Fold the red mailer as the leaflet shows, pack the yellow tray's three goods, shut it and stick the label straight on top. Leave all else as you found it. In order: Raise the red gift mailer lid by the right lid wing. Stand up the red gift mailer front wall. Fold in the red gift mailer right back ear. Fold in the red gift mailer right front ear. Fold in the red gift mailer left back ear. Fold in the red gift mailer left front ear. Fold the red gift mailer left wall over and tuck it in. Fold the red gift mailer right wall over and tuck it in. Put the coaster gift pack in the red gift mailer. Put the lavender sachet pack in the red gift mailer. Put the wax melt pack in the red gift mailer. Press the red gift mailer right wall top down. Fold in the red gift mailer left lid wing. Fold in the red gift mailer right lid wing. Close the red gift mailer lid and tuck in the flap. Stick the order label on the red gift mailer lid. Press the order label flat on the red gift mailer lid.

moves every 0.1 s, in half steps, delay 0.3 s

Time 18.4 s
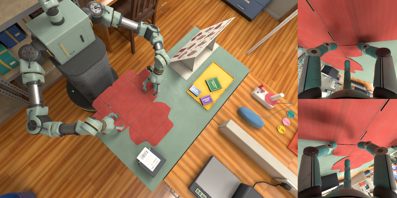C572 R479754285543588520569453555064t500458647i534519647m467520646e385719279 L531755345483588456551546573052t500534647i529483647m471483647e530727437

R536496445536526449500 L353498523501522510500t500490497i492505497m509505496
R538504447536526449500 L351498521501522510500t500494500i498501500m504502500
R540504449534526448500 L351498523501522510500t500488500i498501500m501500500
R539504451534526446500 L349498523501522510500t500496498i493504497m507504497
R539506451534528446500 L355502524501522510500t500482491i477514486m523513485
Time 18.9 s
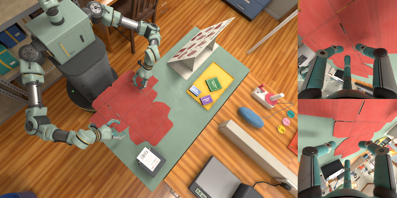C572 R484745275565571527560430537065t500459646i535520647m465520646e382725280 L510750350474587459556548567027t500530647i516491646m485492646e529728438

R539508453534528446500 L380520519501518508500t500496501i500500501m499499501
R537508455533526450500 L415538514499514506500t500494498i494503497m506503497
R527504468523520465500 L452550509t500506504i507494505m492493505
R514502484513512480500 L479548507t500503502
R505496497 L493542505
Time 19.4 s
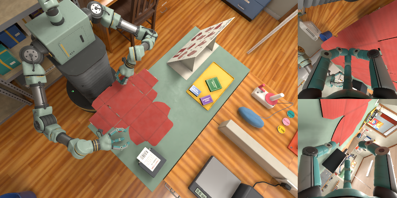C572 R495746263592531525530405504065t500459646i535520647m465520646e384746287 L478752354462585464563552558003t500513644i508497643m493497643e526737431

L497536506
L497526504t500501501
R503498507 Lm499500500
R525498522
R551498540 Lt500502501
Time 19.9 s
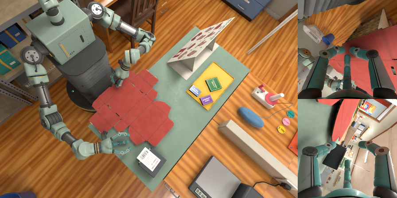C572 R497746260596517521518402495065t500459646i535520647m465520646e386750290 L474761355460585465564553556014t500515646i514493647m487492647e524743433

R571496555
R573494557 Lt500502501
R552496544
hold
hold
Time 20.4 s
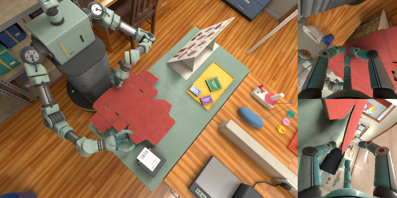C572 R505746265596517521518402495065t500459646i535520647m465520646e392751292 L474762355460585465564553556015t500515646i514492647m486492647e523744433

Lt500502502
hold
Lt500502501
hold
L498498502
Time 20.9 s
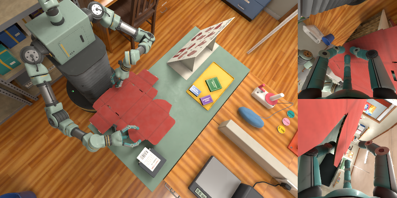C572 R511746269596517521519402495065t500459646i535520647m465520646e395751293 L474762355460585465564553556016t500516647i514492647m486492647e523744433

R497494504 L497496504
hold
Lt500502500
hold
hold
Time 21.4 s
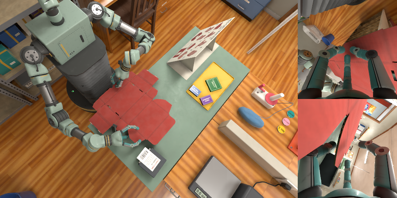C572 R511746269596517521519402495065t500459646i535520647m465520646e395751293 L474762355460585465564553556016t500516647i514492647m486492647e523744433

hold
L510460487
L527426469
L550416436
Rt500499500i496498500m503498500 L569440411t500499500
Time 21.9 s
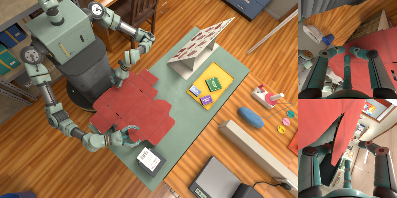C572 R510746269596517521519402495065t500459646i535520647m465520646e394751293 L474762356460585465564553556016t500516646i514492647m486492647e524743433

Ri495498500m504498500 L580470396502494498500
Ri495498500m504498500 L579488398505486497500
Ri495497500m504498500 L559508424507470493500t500499500
Ri495497500m504498500 L537524453507462491500
Rm504498500 L515536480505466491500
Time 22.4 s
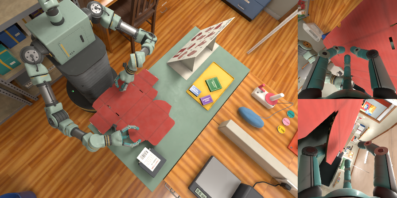C572 R510746269596517521519402495061t500458646i532518647m468519646e394751293 L486750341461585465563553557016t500517647i514492647m486492647e525731421

Rt500504500i496498499m504498499 L505538495
Rt500510498i490494495m510494496 L500538500
R497496504498498500500t500510498i489494495m510494496 L500536502
R495494507490490497500t500512497i487492494m513492495 L500526502
R488490512481480493500t500508498i493496497m506496497 Lt500504502
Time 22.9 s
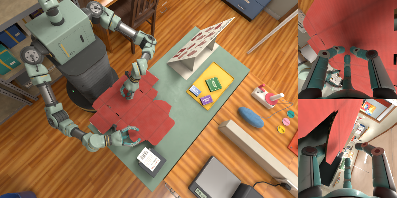C572 R510746270596517521518402495051t500460646i525515646m474515646e394751293 L493756332472588462553547570015t500516647i514492647m486492647e524732418

R481480519465468489500t500507498i495497498m505497498 Lt500507503
R474470525456460484500t500503499i500500501m500500501 Lt500509504
R469464532447458478500t500504499i499499500m501499500 Lt500511505
R465464535443460474500t500502500i501501501m499501501 Lt500513506
R462468537440464469500t500503499i499499499m501499499 Lt500514506
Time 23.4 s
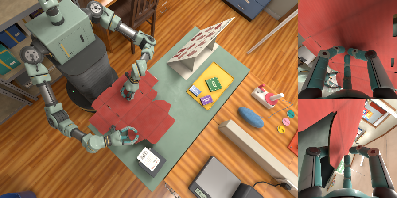C572 R509745271595517527516401505024t500470644i512507640m486508641e395750292 L493759332472588462553547571011t500509643i514492647m486492647e523734418

R460472537440466467500t500502499i501501500m499501500 Lt500515506
R458476536440468465500t500504498i499499499m501499499 Lt500516506
R458480536441468463500t500502500i501501501m499501501 Lt500516507
R459484534441470461500t500504499i499500500m501499500 Lt500517507
R461490533443470459500t500502500i501501501m499501501 Lt500518507
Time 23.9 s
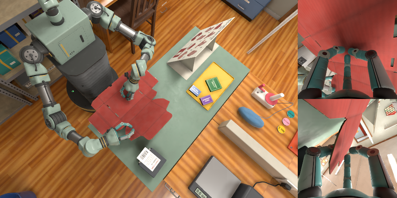C572 R502739278587515546491411545023t500470644i512507640m487508641e393745289 L493759332472588462553547570012t500511644i514492647m486492647e523734418

R461494533447470460500t500504498i499499499m501499499 L502510502502500500500t500518507
R461496533453470461500t500502499i501500500m499501500 Lt500519507
R461498533457476463500t500504498i499499499m501499499 Lt500520507
R463500533457484463500t500502500i501501501m499501501
R463500535457490461500t500505499i499500500m501499500e468532510 Lt500521506
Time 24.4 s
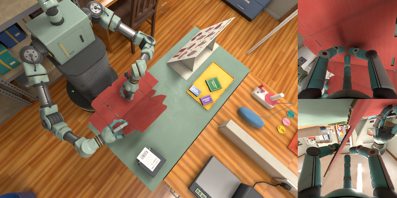C572 R494736285580513559458442570024t500469645i512507641m486508641e389745288 L493759332472588462553547570013t500512645i514492647m486492647e523734418

R462500537457494459500t500506498i498499499m503499499
R460500541451494459500t500514496i491494496m510494496 Lt500522507
R459500543449496458500i491494496 Lt500522507
R469500532460496470500t500512497i492496497m507496497
R481500519t500509498i494497499m506497499
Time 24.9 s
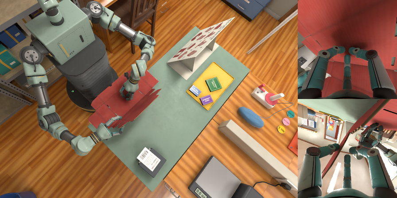C572 R486736291576511564438480576023t500470644i512507641m487507641e383749289 L492758332472588462553547570014t500513645i514492647m486492647e523733418

Rt500508498i493497498m506497498
Rt500507498i492497497m508497497
Rt500507498i491497496m509497496 Lt500522507
Ri491497496m510497496
Rt500507498i490497496 Lt500523507
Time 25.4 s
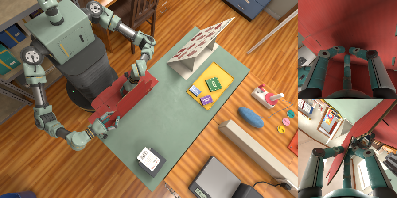C572 R480737296577512563436511576003t500483642i505501639m493502640e377753290 L492758332472588462553547570014t500514645i514492647m486492647e523733418

Ri490496495m511496495
Rt500508497i489496494
Ri488496494m512496494
Rt500509496m512496493
Ri488495493m513495493
Ri487495493
Rt500509496
R503498505t500510496i487495492
Rm514495492
hold
R501502506498500498500t500511495i486494491 Lt500523506
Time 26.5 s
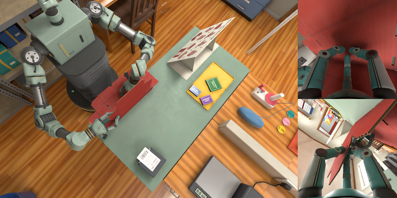C572 R480736296576512563436510576001t500486643i504500642m494501643e376753290 L492758332472588462553547570014t500514645i514492647m486492647e523733418

R501504508496500497500m515495491 L503508508
R499506510493500495500 L502478527
R496504512491500495500m515494491 L507446550t500523507
R494506511489500494500 L525438576
R492504513489498494500 L549446594t500508502
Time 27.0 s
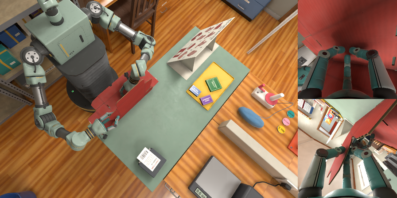C572 R480737296577512563436512576000t500486644i504500642m494501643e376754290 L492758332472588462553547570015t500515645i514492647m486492647e524733418

R492506513489498494500 L570462603t500486497
R490506515487498492500 L582476607t500481495
R483510520474498484500 L586480605t500484496
R474516529461496476500 L586484605t500492497
R467522534450494469500 L584482605t500497499
